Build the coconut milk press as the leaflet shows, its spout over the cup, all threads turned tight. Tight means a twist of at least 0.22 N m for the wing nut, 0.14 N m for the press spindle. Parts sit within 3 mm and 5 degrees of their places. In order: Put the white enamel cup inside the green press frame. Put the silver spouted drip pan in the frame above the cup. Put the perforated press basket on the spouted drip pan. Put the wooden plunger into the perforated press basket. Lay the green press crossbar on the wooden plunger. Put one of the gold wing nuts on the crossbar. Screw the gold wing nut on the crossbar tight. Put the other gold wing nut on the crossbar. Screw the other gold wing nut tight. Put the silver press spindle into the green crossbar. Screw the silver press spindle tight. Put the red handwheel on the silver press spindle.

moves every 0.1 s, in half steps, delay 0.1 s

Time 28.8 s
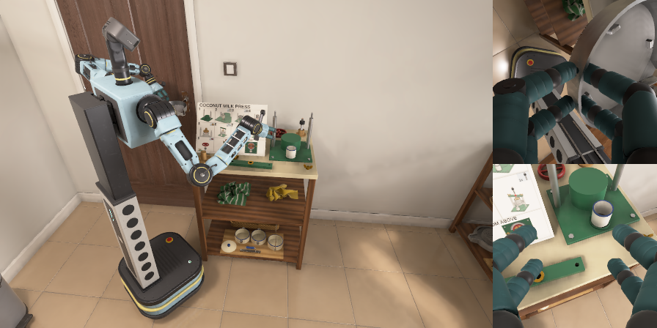C534 R519663562537556574589500455066t519459631i519541631m481541631r481459631e448663473 L371663655545586476575449458000t518508629i519494628m481493628r481508629e283597630

R499460497e494450501 L499458497e502452504
R498476499 L499474497
hold
L499494497499500497500
hold
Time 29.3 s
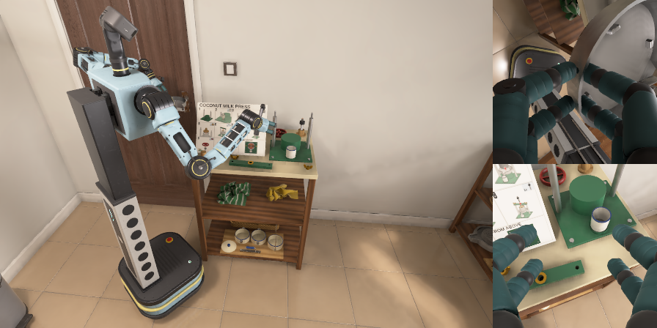C534 R519658562537556574589500455066t519459631i519541631m481541631r481459631e447657473 L371658655545586475575448458000t518508629i519494628m481493628r481508629e283590630

hold
hold
B500498498
Li499523486r499471479 B498490493
B496478485
B494465477
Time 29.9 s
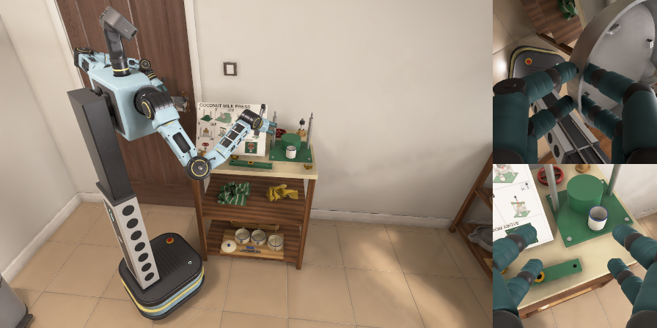C534 R521658556539556573588500453066t519459631i519541631m481541631r481459631e448657467 L375658653545585474574448457000t518508629i519494628m481493628r481507629e287590628

B492455469
B490447463
B489442459
B488439458
B488438458
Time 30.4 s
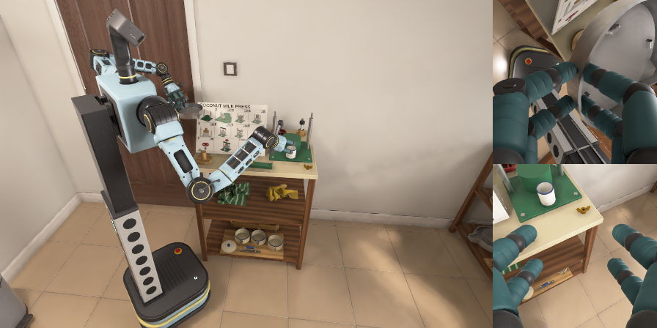C534 R539658507549556567581500441066t519459631i519541631m481541631r481459631e454657431 L408658623541586469567448447000t518508629i519494628m481493628r481507629e316590612

B489440459
B490446462
B491454467
B493463474
B496474482
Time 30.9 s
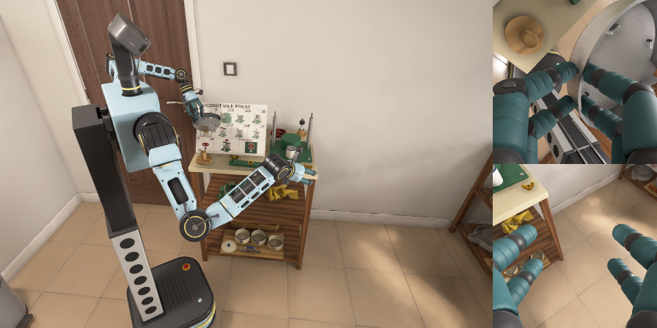C534 R549658460557556560573501431066t519459631i519541631m481541631r481459631e454657396 L434657591536586464560449439000t518508629i519494628m481493628r481507629e342590593

Li499523487m499525485r499471479 B498486491
B501496497
B506499498
B513498497
B520496495
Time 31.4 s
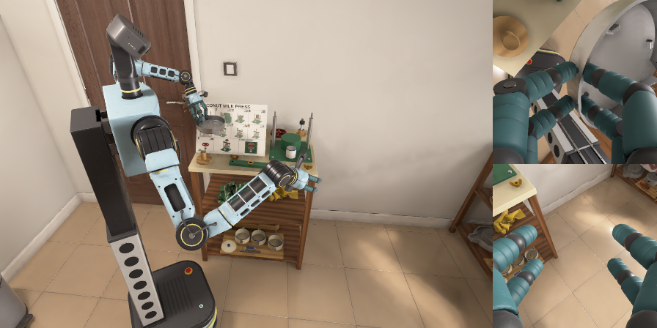C534 R551657455558556559571500430066t519459631i519541631m481541631r481459631e456657392 L439658589536585463558448438000t518508629i519494628m481493628r481507629e348591592

B526495493
B532494491
B538492490
L499498502 B543491488
B547490487
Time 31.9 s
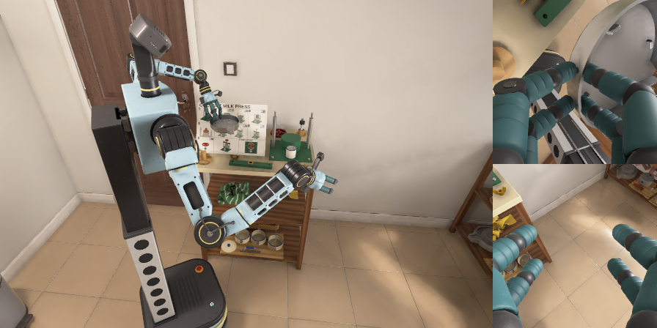C534 R569658453560556557569500427066t519459631i519541631m481541631r481459631e472657394 L461658591535586462556448436000t518508629i519494628m481493628r481507629e370591597

B551490486
B555489485
B558488484
B560487483
B561487483
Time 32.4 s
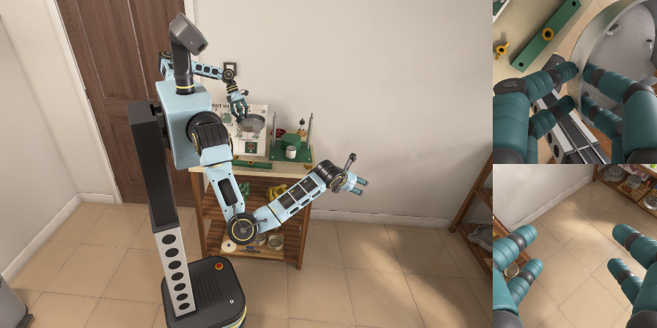C534 R597658450563556553564500423066t519459631i519541631m481541631r481459631e496657396 L498658594532586460553448433000t518508629i519494628m481493628r481507629e407591605

B562486483
Lt501482490i499523486m499525484r499471478 B562486483
Li499523486m499525484r499471478 B562487483
Li499523487m499525485r499471479 B561488483
Li499523487m499525485r499471479 B559488483
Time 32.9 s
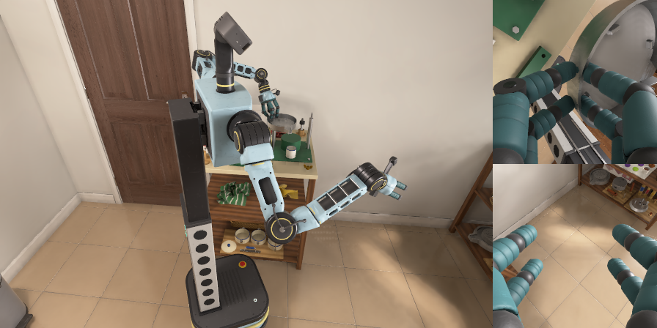C534 R629658444567556549559500419066t519459631i519541631m481541631r481459631e524657397 L538658594530586458548448429000t519508629i519494628m481493628r481507629e448590611

Li499523487m499525485r499471479 B556488484
Li499523486m499525485r499471478 B553489486
B549490487
B545490487
B540491489
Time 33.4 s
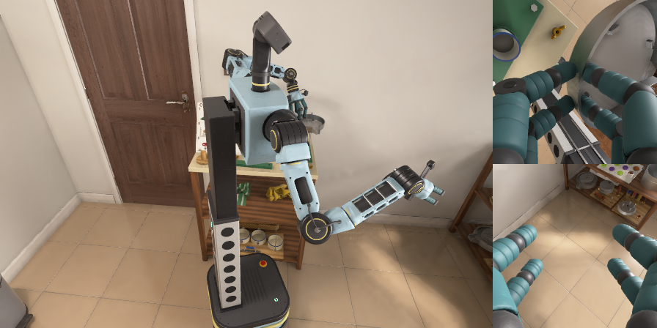C534 R655658438569556546555500416066t519459631i519541631m481541631r481459631e547657396 L572658592527586456544448427000t519508629i519494628m481493628r481507629e483590614

B534493491
B528495492
B522496493
B516497496
B510498498
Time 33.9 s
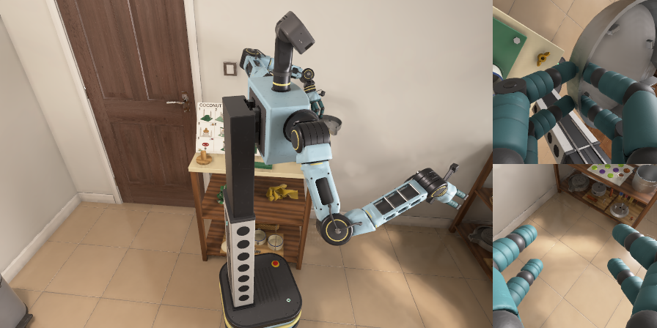C534 R668658434570556544553500415066t519459631i519541631m481541631r481459631e559657395 L590658591526586455542448426000t519508629i519494628m481493628r481507629e500590615

hold
R496498498
hold
hold
hold
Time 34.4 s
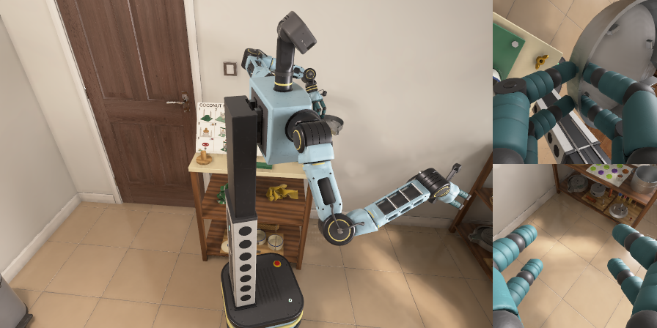C534 R668658434570556544553500415066t519459631i519541631m481541631r481459631e560657395 L590657590526586455542448426000t519508629i519494628m481493628r481507629e502590615

hold
hold
hold
hold
E503500
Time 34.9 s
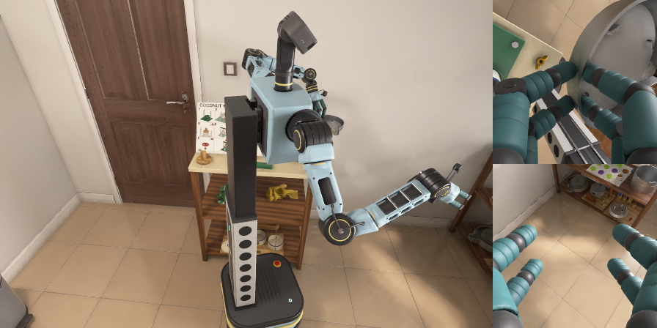C534 R668658434570556544553500415066t519459631i519541631m481541631r481459631e560657395 L590658590526586455542448426000t519508629i519494628m481493628r481507629e502590615

E519500
E547501
E580502
E611502
E634503
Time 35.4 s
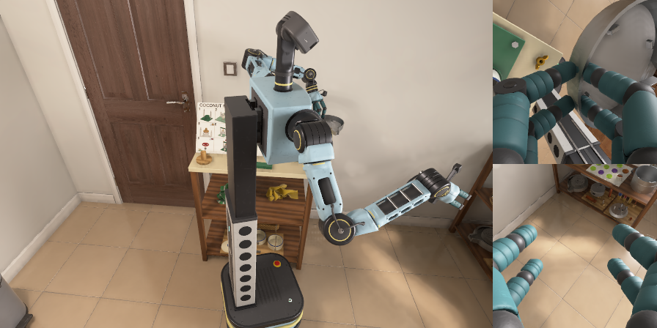C534 R668658434570556544553500415066t519459631i519541631m481541631r481459631e560657395 L591658590526586455542448426000t519508629i519494628m481493628r481507629e502590615

E649503
E653503
E646503
E628502
E600502
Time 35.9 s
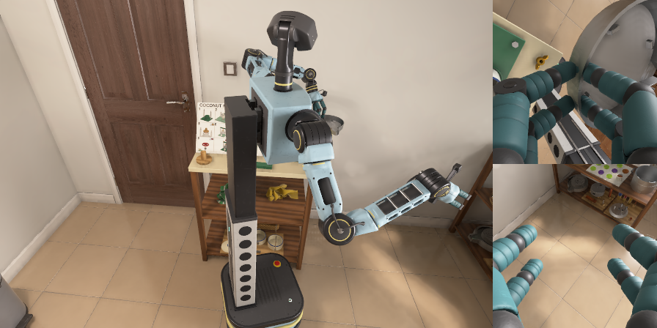C534 R668658434570556544553500415066t519459631i519541631m481541631r481459631e560657395 L591658590526586455542448426000t519508629i519494628m481493628r481507629e502590615

E566501
hold
hold
hold
hold
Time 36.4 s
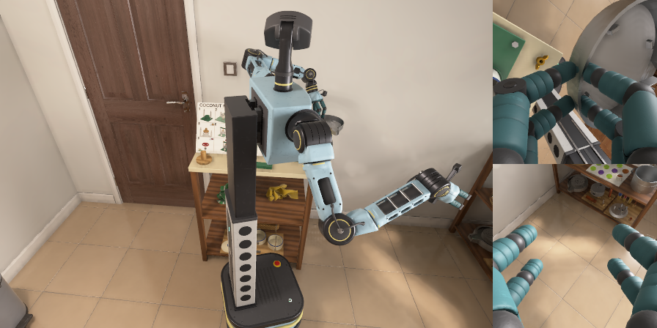C534 R668658434570556544553500415066t519459631i519541631m481541631r481459631e560657395 L591658590526586455542448426000t519508629i519494628m481493628r481507629e502590615

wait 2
L496496501
L492490508
L486480520498504499500
L475464541498508499500
L463450560498512500500
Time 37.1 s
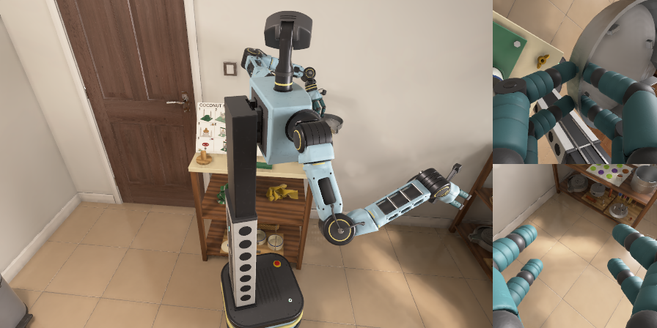C534 R668658434570556544553500415066t519459631i519541631m481541631r481459631e560657395 L589655594526585455541448425000t519508629i519494628m481493628r481507629e500589614

L452436582498514500500
L443426596498518500500
L439418605498518500500
L438416608498520500500
L438414608498520500500
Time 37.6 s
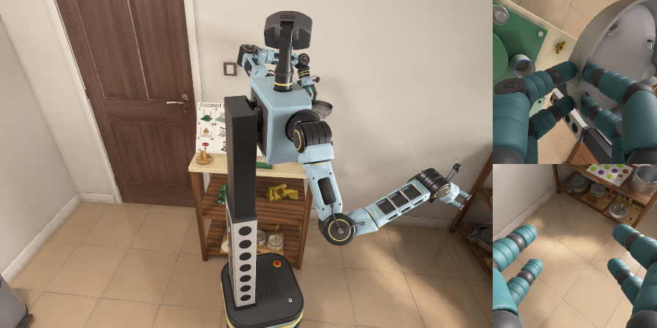C534 R668658434570556544553500415066t519459631i519541631m481541631r481459631e560657395 L578641613520585452532448421000t519508629i519494628m481493628r481507629e496585612

L438416608498520500500
L437418604498520500500
L440422599498518500500
L446434589498516500500e539518515
L452450575498514500500e543510514
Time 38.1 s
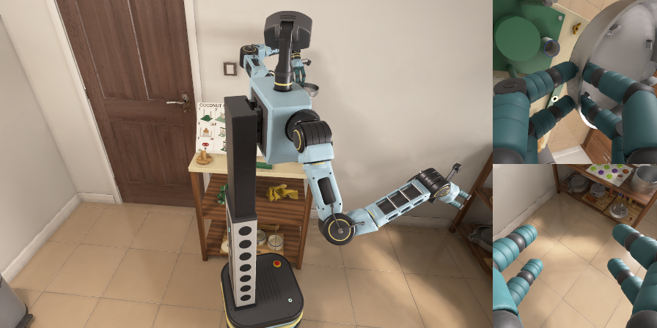C534 R668658434570556544553500415066t519459631i519541631m481541631r481459631e560657395 L566624635514585449521447418000t519508629i519494628m481493628r481507629e500587614

L462484557499512502500e535500508
L473518540499508502500e523496503
L481562523499506502500e513496501
L488596511
L493624504
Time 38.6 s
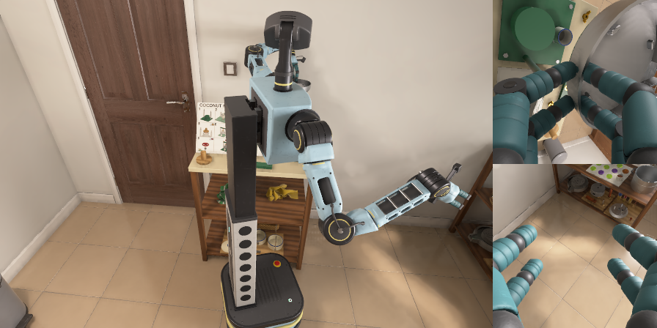C534 R668658434570556544553500415066t519459631i519541631m481541631r481459631e560657395 L560630644510584447517446417000t519508629i519494628m481493628r481507629e504587615

L496638499
L495644497
L497646497
L497644497
L497644497
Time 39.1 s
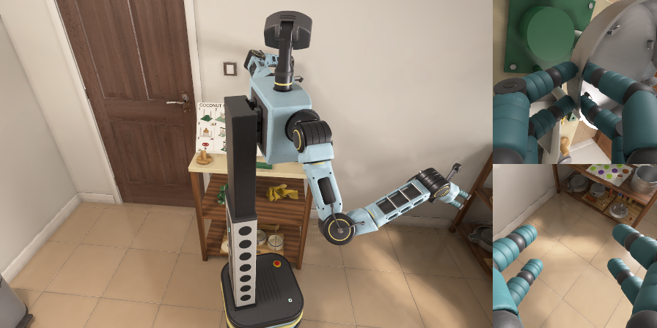C534 R668658434570556544553500415066t519459631i519541631m481541631r481459631e560657395 L560660644510584447517446417000t519508629i519494628m481493628r481507629e507594617

L497642497
L497640497
L497626497
L497610495
L497584497
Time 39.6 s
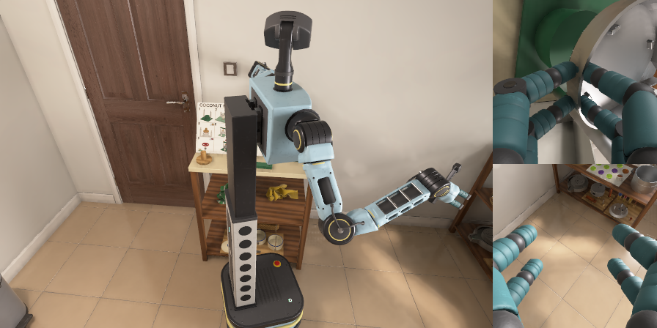C534 R668658434570556544553500415066t519459631i519541631m481541631r481459631e560657395 L560689644510584447517446417000t519508629i519494628m481493628r481507629e513609618

L499558496
L499532496
hold
hold
L498496499
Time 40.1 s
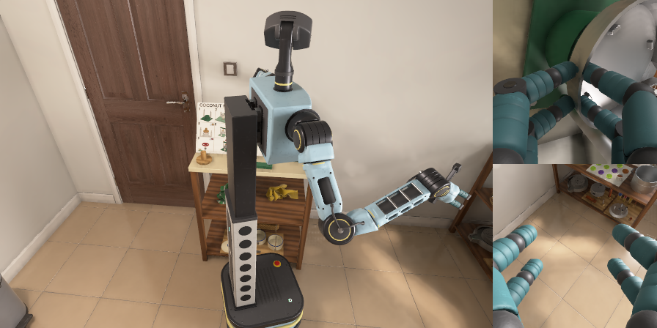C534 R668658434570556544553500415066t519459631i519541631m481541631r481459631e560657395 L560697644510585448517447417000t519508629i519494628m481493628r481507629e515615617

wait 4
L497496497
L499496494
hold
L499496494
hold
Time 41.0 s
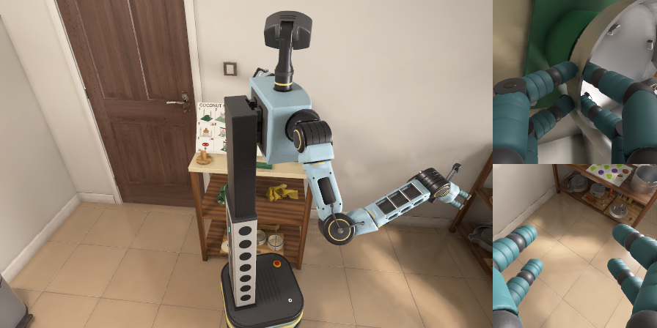C534 R668658434570556544553500415066t519459631i519541631m481541631r481459631e560657395 L560697644510585448517447417000t519508629i519494628m481493628r481507629e515615617

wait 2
L497498497
L497500497
L495504497500498500500
L495506497
L495508497
L497508497500498498500
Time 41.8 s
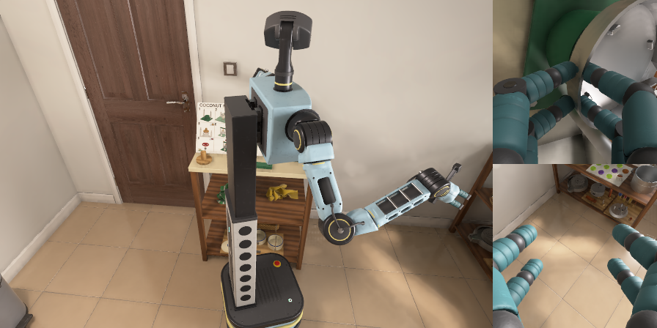C534 R668658434570556544553500415066t519459631i519541631m481541631r481459631e560657395 L560698644510585448517447417000t519508629i519494628m481493628r481507629e515615617

L497508497
L497506497
L497506497
L497506497
L497508497
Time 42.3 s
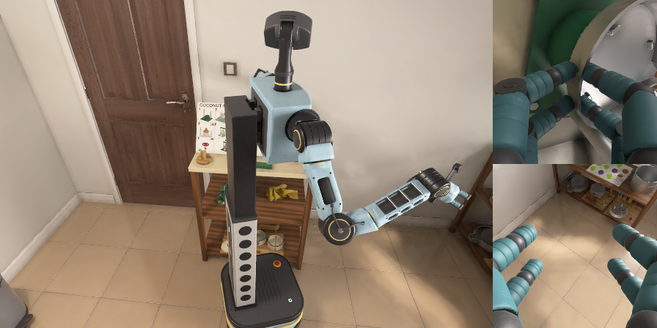C534 R668658434570556544553500415066t519459631i519541631m481541631r481459631e560657395 L559700644511585449518447417000t519508629i519494628m481493628r481507629e515616617

L499508496
L499506496
L499504496
hold
Lt500483491m500524486r500470478
